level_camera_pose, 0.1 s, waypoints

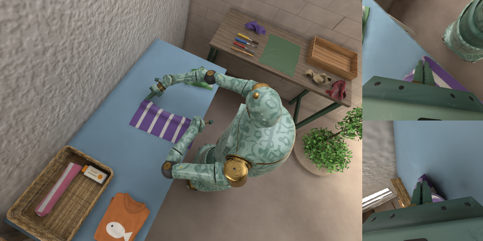R -113 1099 680, -70 57 -43, 48 82 30, 3. L 247 1087 493, 22 88 43, 5 43 -90, 3. Base. Camera 1148, 11 90 43, 99 -12 0
R472775420430557457548582530003 L562772373522588543505543410003 B500500500

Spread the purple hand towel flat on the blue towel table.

R474778424430557457549582530000 L564775378511598519483521404000
